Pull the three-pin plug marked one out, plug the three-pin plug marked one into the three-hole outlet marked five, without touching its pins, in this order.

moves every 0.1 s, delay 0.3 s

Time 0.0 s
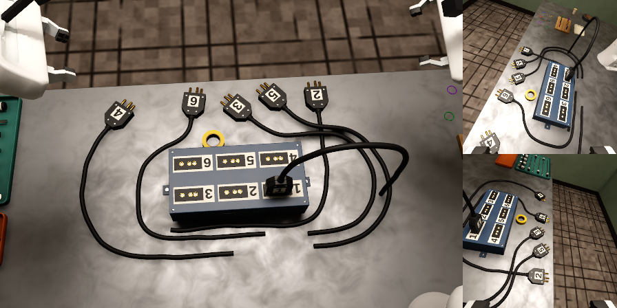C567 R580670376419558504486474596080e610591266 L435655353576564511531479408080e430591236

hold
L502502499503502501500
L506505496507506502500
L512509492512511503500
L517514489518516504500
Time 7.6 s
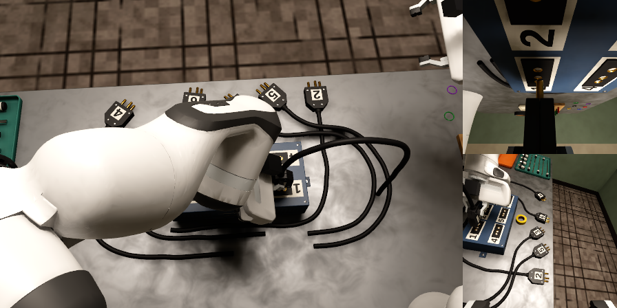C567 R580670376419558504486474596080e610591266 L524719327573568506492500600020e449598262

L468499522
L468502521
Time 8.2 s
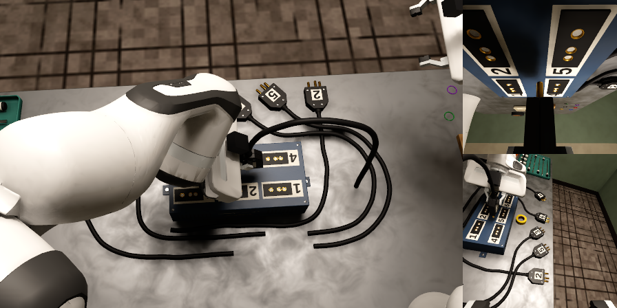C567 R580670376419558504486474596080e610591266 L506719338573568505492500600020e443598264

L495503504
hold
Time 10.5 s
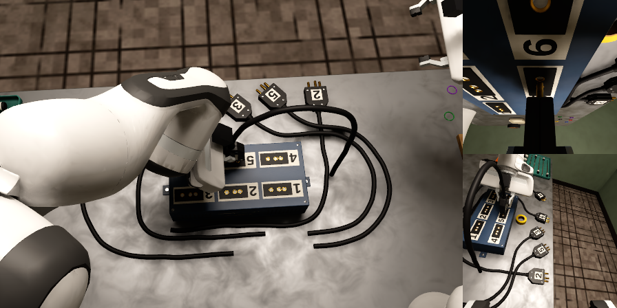C567 R580670376419558504486474596080e610591266 L500724342567574505492500600020e444599268

L501514499
L501514499
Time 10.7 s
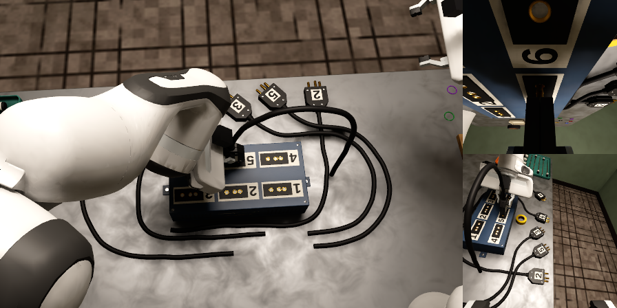C567 R580670376419558504486474596080e610591266 L500725342567574505492500600020e444600269

L501515498
L501515498
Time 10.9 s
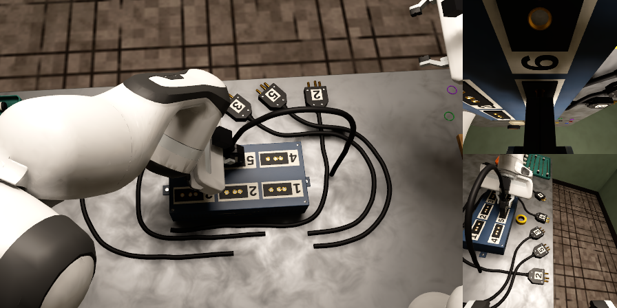C567 R580670376419558504486474596080e610591266 L500727342567574505492500600020e444601271

L501512498
L500505499
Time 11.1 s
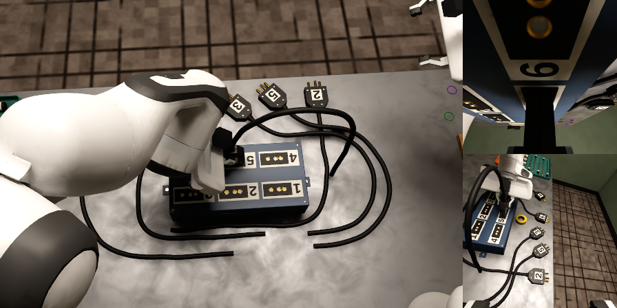C567 R580670376419558504486474596080e610591266 L500728342567574505492500600020e444601271

L499499499
L499498500
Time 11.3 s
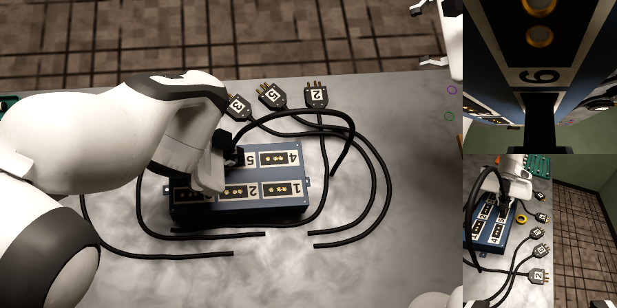C567 R580670376419558504486474596080e610591266 L500728342568573506492500600020e444601272

hold
hold
R500500500 L499498500500500501512
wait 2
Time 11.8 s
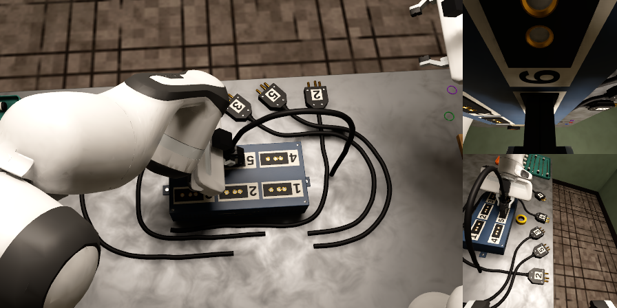C567 R580670376419558504486474596080e610591266 L500728342568573506492500600020e444601272

hold
L497497499499500502518
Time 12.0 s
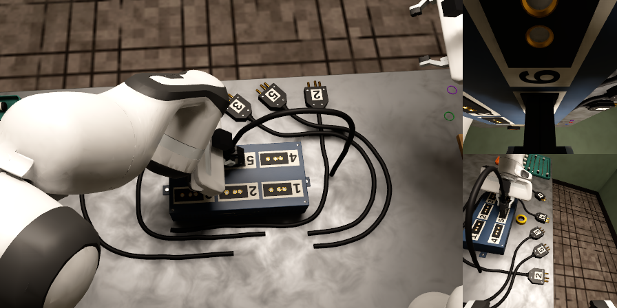C567 R580670376419558504486474596080e610591266 L499728342567574506492500600032e444601271

L489492499499500503500
L478483499500500505500
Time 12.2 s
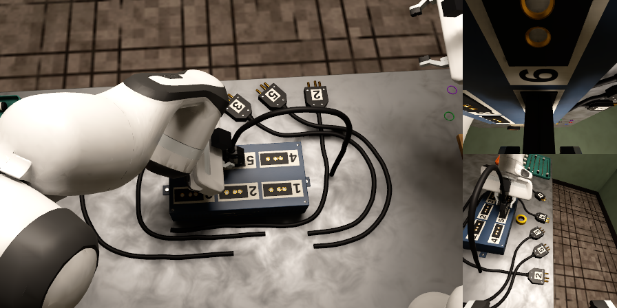C567 R580670376419558504486474596080e610591266 L499728342567574506492500600032e444601271

L466475498500500507500
L461469498500500508500
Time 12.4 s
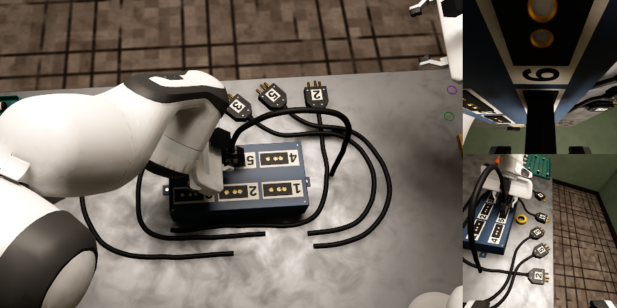C567 R580670376419558504486474596080e610591266 L497726342566575505492500600050e443600269

L460467498499500508500
L466470498499500507500
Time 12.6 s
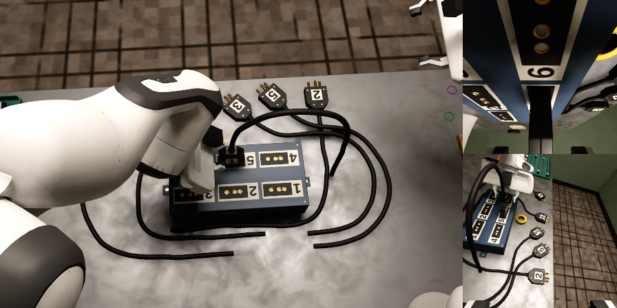C567 R580670376419558504486474596080e610591266 L490721341562578505492500600050e441597263

L475478499500500506500
L485488499
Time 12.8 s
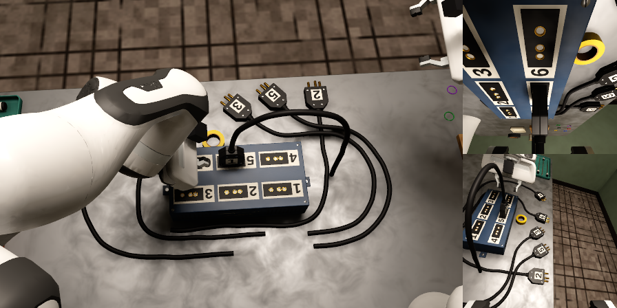C567 R580670376419558504486474596080e610591266 L481714341557582505492500600050e437593254

R500500500 L494495500
hold
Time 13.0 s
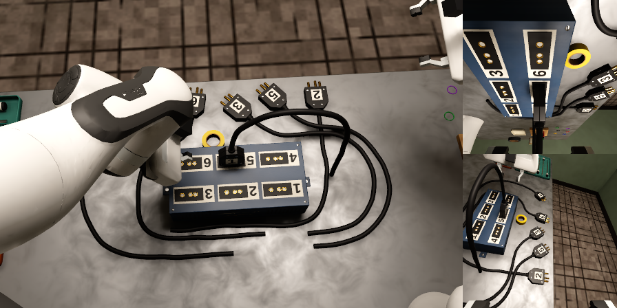C567 R580670376419558504486474596080e611591266 L476708340554584505492500600050e435592248

L500500500
L500500500500500501500
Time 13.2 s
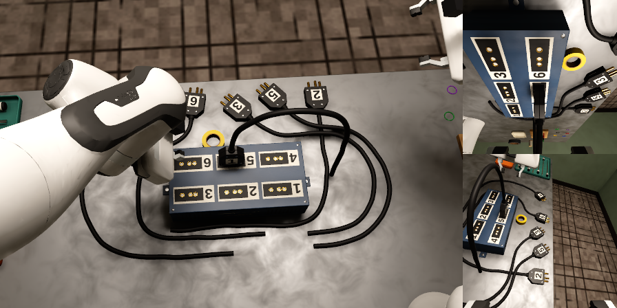C567 R580670376419558504486474596080e610591266 L474707340553585505492500600050e435592247

hold
hold
hold
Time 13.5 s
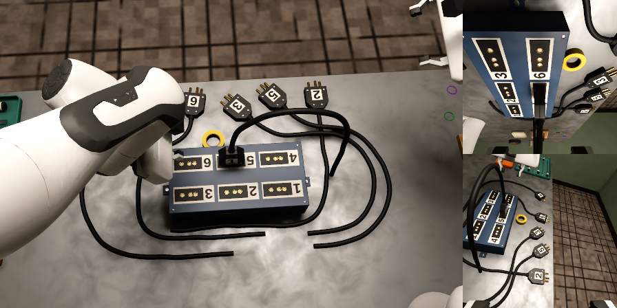C567 R580670376419558504486474596080e610591266 L474707340553585505492500600050e435592247

hold
hold
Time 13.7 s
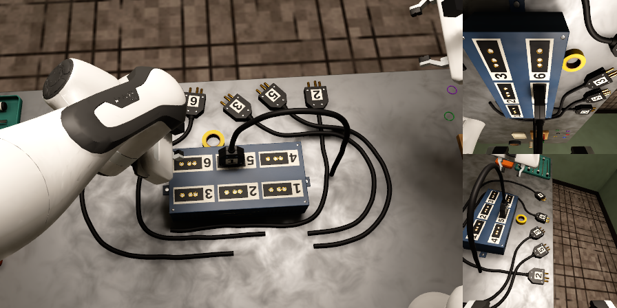C567 R580670376419558504486474596080e610591266 L474707340552585505492500600050e435592247

hold
hold
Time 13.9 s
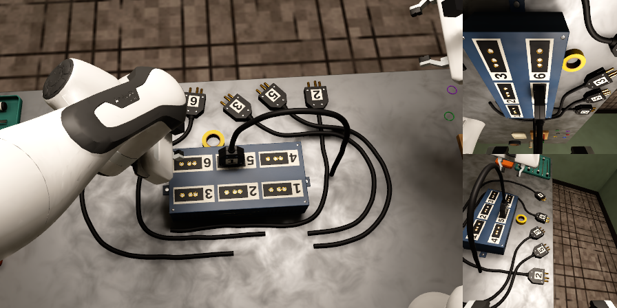C567 R580670376419558504486474596080e610591266 L474707340552585505492500600050e435592247

hold
hold
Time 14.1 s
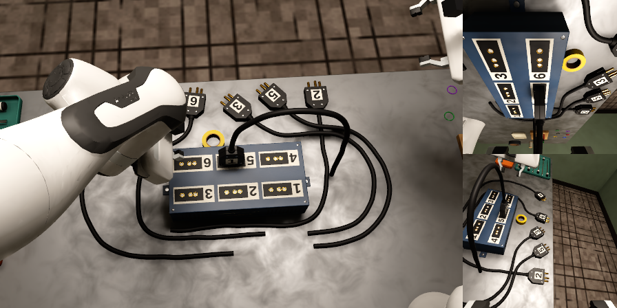C567 R580670376419558504486474596080e610591266 L474707340552585505492500600050e435592247

hold
hold
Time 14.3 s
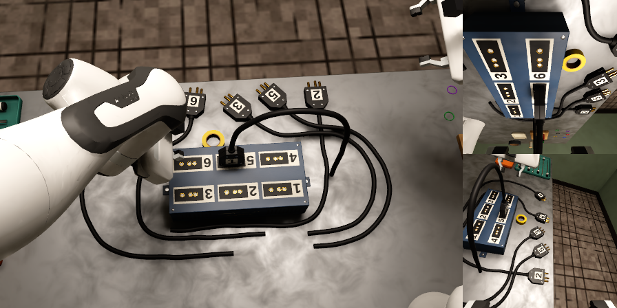C567 R580670376419558504486474596080e610591266 L474707340552585505492500600050e435592247

done
